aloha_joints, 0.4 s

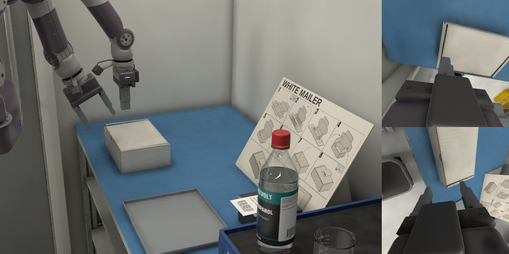R joints -55 20 45 88 -65 23 23, 369 110 948, 44 0 -90, 90 2 44, 70. L joints 10 35 32 80 -1 33 -8, 482 266 919, 0 1 -100, 2 -100 -1, 0. Torso joints 767. Base. Camera 108 -1364 1494, 32 87 -37, 94 -35 -1
[0.175, 0.612, 0.562, 1.388, -0.015, 0.576, -0.147, 0.00, -0.955, 0.350, 0.785, 1.544, -1.127, 0.408, 0.406, 0.74, 0.767, 0.000, 0.000, 0.000]

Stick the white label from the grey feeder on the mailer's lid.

[0.175, 0.613, 0.562, 1.388, -0.016, 0.576, -0.146, 0.00, -0.913, 0.360, 0.776, 1.558, -1.121, 0.365, 0.365, 0.74, 0.767, 0.000, 0.000, 0.000]
